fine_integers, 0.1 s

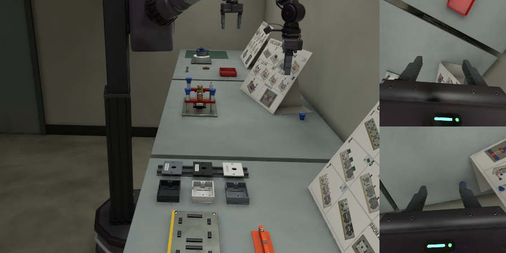R 535 -343 1075, 0 0 -100, 32 95 0, 64. L 497 349 1155, 1 -1 -100, 99 16 1, 80. Base. Camera -70 -1707 1390, 16 92 -36, 99 -16 2
53467,-34336,107504,-5084,-30982,-33,6411,49696,34858,115520,20269,23852,-27,7994,0,0,0

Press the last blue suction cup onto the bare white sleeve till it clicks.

53436,-34356,107525,-5089,-30993,-67,6411,49668,34847,115544,20277,23862,-9,7994,-241,-510,612
